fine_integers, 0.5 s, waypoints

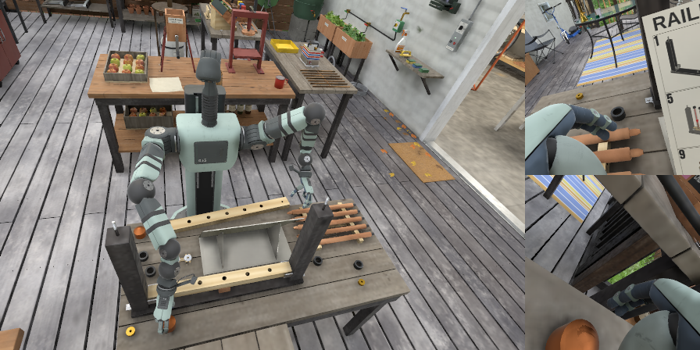R 680 -218 714, 0 0 -100, 94 -34 0, 70, tips 13 -2 105, 19 80 106, 6 81 105, -8 34 55. L 300 403 821, 21 -45 -87, -90 -43 0, 73, tips 13 3 105, 20 -83 105, 5 -83 106, -8 -34 55. Base. Camera 1093 -147 1814, -67 29 -68, 26 95 15
67998,-21772,71406,-25644,-18078,36,6971,1257,-193,10462,1946,7997,10587,553,8079,10547,-825,3381,5531,30028,40278,82113,23650,-14899,6259,7311,1317,318,10454,1990,-8250,10547,519,-8256,10562,-813,-3359,5528,0,0,0

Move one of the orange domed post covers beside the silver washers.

68062,-21992,70275,-25673,-18101,-13,6726,1257,107,10462,1944,7856,10586,553,7778,10547,-824,3381,5541,29974,40153,82180,23655,-14910,6261,7415,1314,298,10450,1995,-8255,10545,515,-8328,10553,-812,-3359,5538,-14,14,0
